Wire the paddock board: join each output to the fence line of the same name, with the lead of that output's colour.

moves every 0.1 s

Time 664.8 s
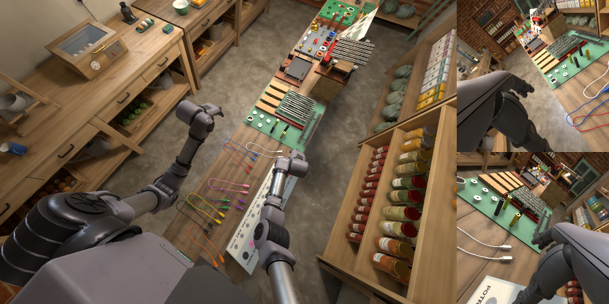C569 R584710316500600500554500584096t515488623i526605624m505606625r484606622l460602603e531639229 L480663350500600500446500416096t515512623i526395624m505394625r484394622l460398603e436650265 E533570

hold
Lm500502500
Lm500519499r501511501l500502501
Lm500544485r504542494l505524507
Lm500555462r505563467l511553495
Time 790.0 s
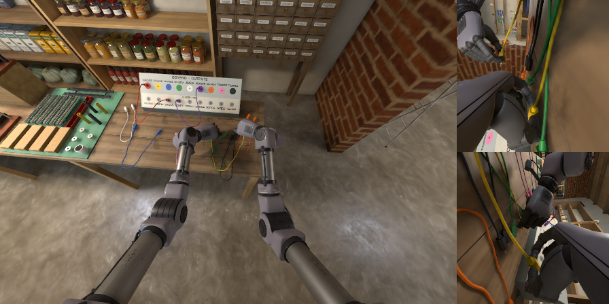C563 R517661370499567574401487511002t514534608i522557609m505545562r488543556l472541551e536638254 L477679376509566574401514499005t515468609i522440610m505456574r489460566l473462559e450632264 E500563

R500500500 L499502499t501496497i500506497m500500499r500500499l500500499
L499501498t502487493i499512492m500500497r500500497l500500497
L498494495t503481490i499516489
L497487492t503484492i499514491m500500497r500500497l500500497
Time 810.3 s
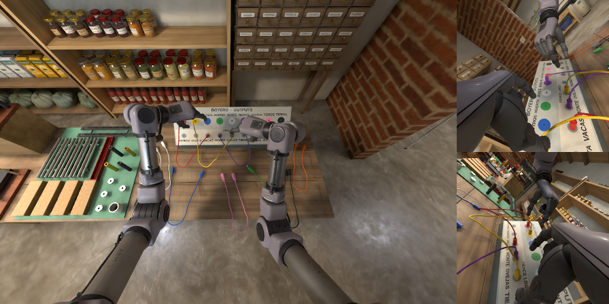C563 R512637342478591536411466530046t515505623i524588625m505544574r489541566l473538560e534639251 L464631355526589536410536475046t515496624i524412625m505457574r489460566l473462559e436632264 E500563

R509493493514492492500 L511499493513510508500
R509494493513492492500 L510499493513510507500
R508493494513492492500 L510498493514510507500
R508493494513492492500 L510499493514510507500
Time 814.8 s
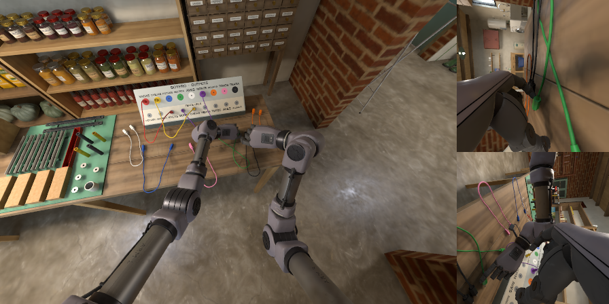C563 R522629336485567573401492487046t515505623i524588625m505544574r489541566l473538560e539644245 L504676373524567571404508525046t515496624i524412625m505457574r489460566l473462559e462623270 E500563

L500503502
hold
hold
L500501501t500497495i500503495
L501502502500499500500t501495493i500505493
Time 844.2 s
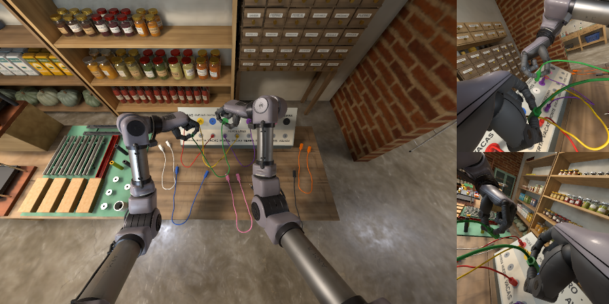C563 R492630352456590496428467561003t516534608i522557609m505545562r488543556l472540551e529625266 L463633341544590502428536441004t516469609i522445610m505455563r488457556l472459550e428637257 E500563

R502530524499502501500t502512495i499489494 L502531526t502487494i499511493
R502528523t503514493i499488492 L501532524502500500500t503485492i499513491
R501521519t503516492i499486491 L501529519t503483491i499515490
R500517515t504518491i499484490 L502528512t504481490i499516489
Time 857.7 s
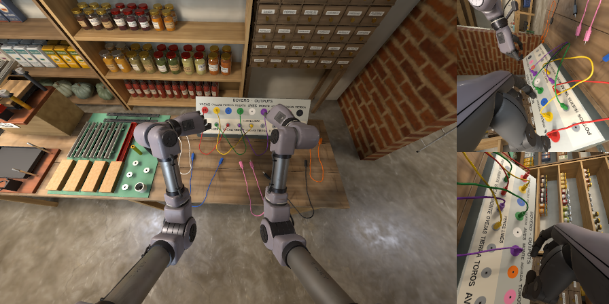C563 R552631360539567563422487562012t515527608i523566609m505544574r489540566l473538559e539641252 L467627350499567574401508492047t515496623i524412625m505456574r489460566l473463560e460640254 E500563

B450539514
B448540514
B448541514
B449540514
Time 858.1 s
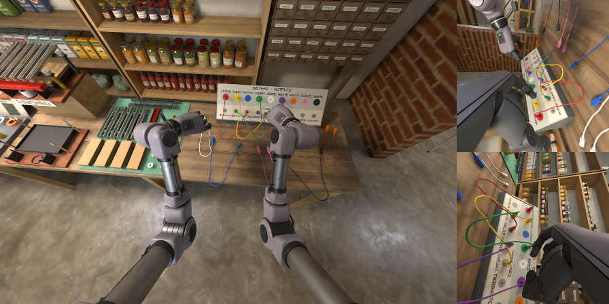C563 R552631360539567563423487562012t515527608i523566609m505544574r489540566l473538559e539641252 L467627350499567574401508492047t515496623i524412625m505456574r489460566l473463560e460640254 E500563

B452539513
B456535512
B461531511
B468525509
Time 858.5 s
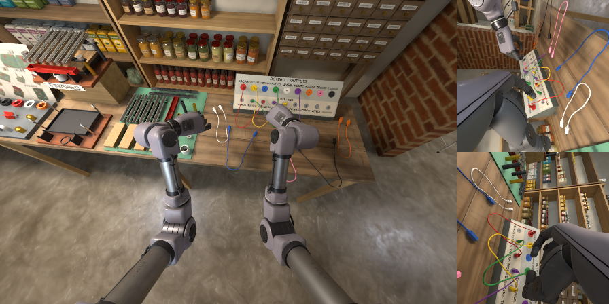C563 R551631360539567563423487562012t515527608i523566609m505544574r489540566l473538559e539640252 L467627350499567574401508492047t515496623i524412625m505456574r489460566l473463560e459640253 E500563

B475519507
L502499502 B483513505
B492507502
hold
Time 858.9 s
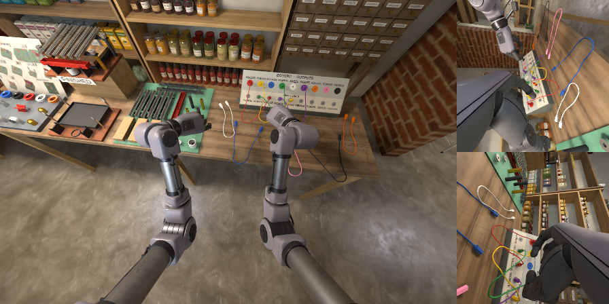C563 R551632360539567563423487562012t515527608i523566609m505544574r489540566l473538559e537640250 L467627350499567574401508492047t515496623i524412625m505456574r489460566l473463560e458640251 E500563

hold
hold
hold
hold
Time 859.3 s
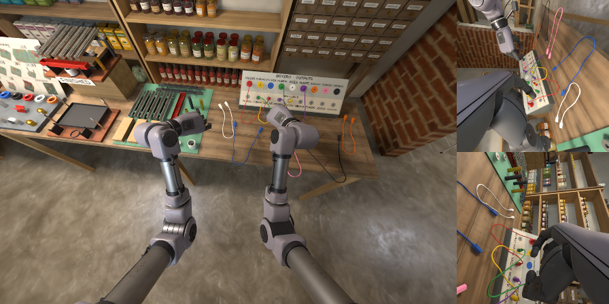C563 R552631360539567563422487562012t515527608i523566609m505544574r489540566l473538559e537641250 L467627350499567574401508492047t515496623i524412625m505456574r489460566l473463560e457640251 E500563

hold
R500511501
R499523500
R498536500
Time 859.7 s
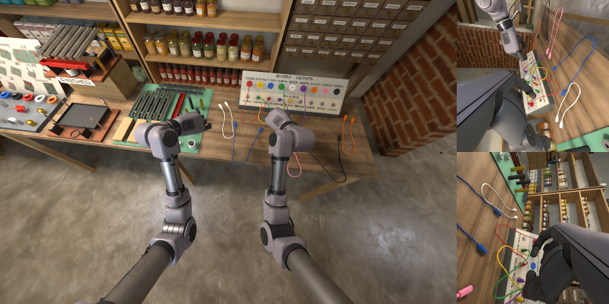C563 R551638360539567563423487562012t515527608i523566609m505544574r489540566l473538559e537642248 L467627350499567574401508492047t515496623i524412625m505456574r489460566l473463560e457640251 E500563

R497543501
R497548501500499500500
R497549502
R494546509
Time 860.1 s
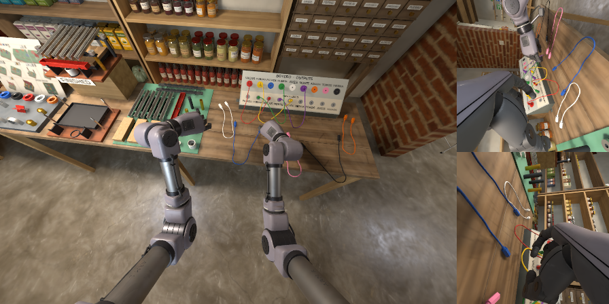C563 R550659361538567563422487561012t515527608i523566609m505544574r489540566l473538559e538645241 L467627350499567574401508492047t515496623i524412625m505456574r489460566l473463560e457640251 E500563

R489542518501500500500
R484531528
R483524533
R489518527
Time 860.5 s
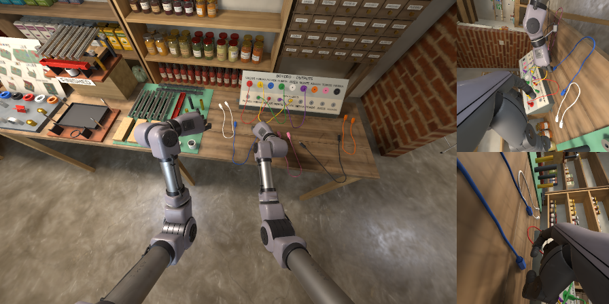C563 R544672373538567564422486561012t515527608i523566609m505544574r489540566l473538559e537642248 L467627350499567574401508492047t515496623i524412625m505456574r489460566l473463560e458640251 E500563

R497517518
R501517511
R503514507
R502508505
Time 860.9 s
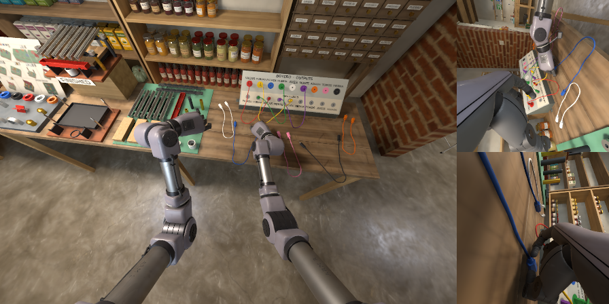C563 R544678378538567564422486561012t515527608i523566609m505544574r489540566l473538559e539638254 L467627350499567574401508492047t515496623i524412625m505456574r489460566l473463560e457640251 E500563

hold
hold
R500501499i500501501
Rt500501500i500499501
R500501499500499500500t500504500i499496501
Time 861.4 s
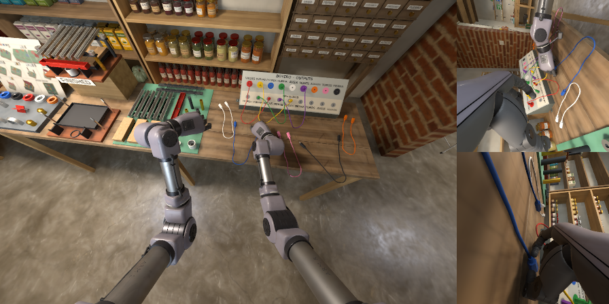C563 R544678378538567564422486561011t515528608i522565609m505544574r489540566l473538559e539638254 L467627350499567574401508492047t515496623i524412625m505456574r489460566l473463560e457640251 E500563

R500501499500498500500t500504500
Rt500504500i499495500
Ri499495500
Rt500502500i499495500
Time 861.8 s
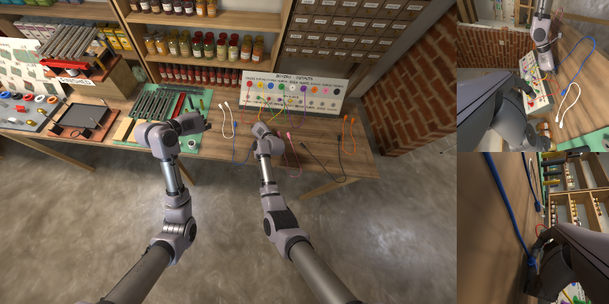C563 R544678378537567565421486560005t515532608i522560610m505544574r489540566l473538559e540638254 L467627350499567574401508492047t515496623i524412625m505456574r489460566l473463560e457640251 E500563

Rt500498500i500499500
Rt501505497i499494496m500500499r500500499l500500499
R500501499t502514493i499487492m500500497r500500497l500500497
R499493495t503519490i499483489
